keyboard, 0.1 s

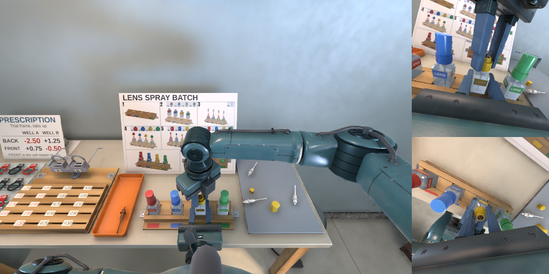R -17 474 287, 0 100 -2, 75 1 66, 25. L -17 511 288, -2 8 100, 100 0 2, 31. Base. Head 0 40. Camera 1361, 0 64 76, 100 0 0

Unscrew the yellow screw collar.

R> f1 q12 x8 L> x10
